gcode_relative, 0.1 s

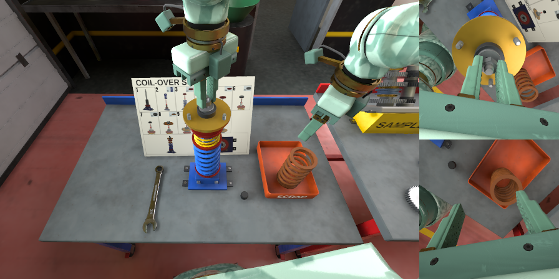R 394 -303 308, 9 7 -99, 64 -77 0, 70. L 454 -60 375, 2 1 -100, 54 -84 0, 18. Base. Head -10 53. Camera 149 -13 639, 59 -11 -80, -17 -98 0

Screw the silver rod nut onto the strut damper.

T2 G91 G1 X0.0 Y0.0 Z0.0 A0.1 B0.1 C-9.2 S0.2
